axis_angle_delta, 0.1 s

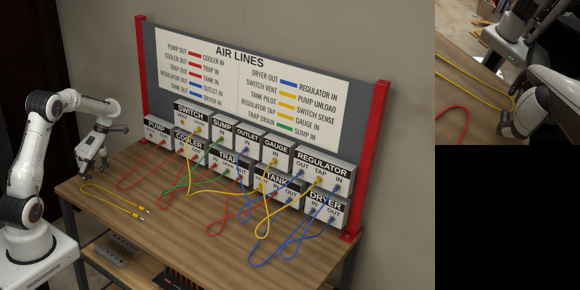R 477 150 60, 0 0 -100, -100 -2 0, 25, tips 23 34 155, 23 99 157, 9 62 105, -14 57 93, -30 55 84. Base. Camera -508 -1279 1251, 67 52 -53, 62 -79 0

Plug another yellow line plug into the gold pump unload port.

position: 0.0 -0.4 0.2; rotation: -0.86 -0.51 0.00 0.5; gripper: 2.5; thumb: 0.0 0.1 0.0; index: 0.0 -0.1 0.0; middle: 0.0 0.0 0.0; ring: 0.0 0.0 0.0; little: 0.0 0.0 0.0
